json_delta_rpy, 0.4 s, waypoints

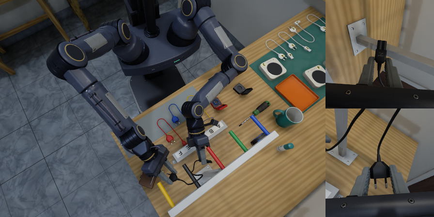R 711 -212 175, 75 32 -58, 60 -70 39, 34. L 703 -64 111, 84 -13 -53, 54 2 84, 18. Base. Camera 716 -227 938, -33 11 -94, 39 92 -3

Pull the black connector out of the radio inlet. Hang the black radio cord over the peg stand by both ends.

{"right": {"position": {"x": 4.6, "y": 2.1, "z": -51.7}, "rotation": {"roll": 9.5, "pitch": 9.0, "yaw": 1.0}, "grip": 0.00}, "left": {"position": {"x": 21.3, "y": -53.1, "z": -10.8}, "rotation": {"roll": -2.9, "pitch": 1.0, "yaw": 1.9}, "grip": 0.00}, "base": {"forward": 0.4, "left": 0.3, "turn_left": 0.0}}
